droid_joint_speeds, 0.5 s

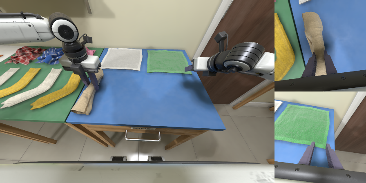R joints 78 67 -77 122 -132 70 62, 561 -297 853, 70 -4 -71, -5 -100 0, 39. L joints 111 45 -110 105 102 -84 53, 453 220 826, 1 5 -100, -6 -100 -5, 24. Torso joints 218. Base. Head 0 52. Camera 145 0 1181, 62 0 -78, 0 -100 0

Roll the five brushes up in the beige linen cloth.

[0.00, 0.00, 0.00, 0.00, 0.00, 0.00, 0.00, 0.70, 0.01, -0.01, 0.01, -0.01, 0.01, -0.01, 0.00, 0.85, 0.000, 0.000, 0.000, 0.000, 0.00, 0.00]
